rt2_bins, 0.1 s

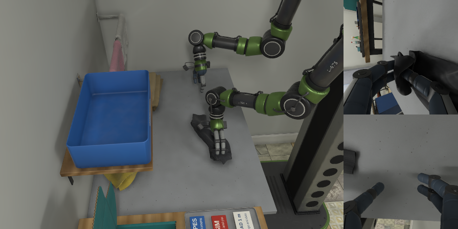R 433 -300 91, 0 0 -100, 17 -99 0, 60, tips 0 -39 145, 12 38 147, -12 37 146. L 394 101 42, 0 86 -51, 0 -51 -86, 3, tips 0 7 142, 12 -12 146, -12 -13 146. Base. Camera 599 876 1001, -1 -73 -68, -100 4 -3

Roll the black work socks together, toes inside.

0 128 128 128 128 128 128 134 128 128 128 128 128 128 128 128 128 128 129 130 128 128 128 218 128 130 129 128 126 129 128 126 129 128 128 128
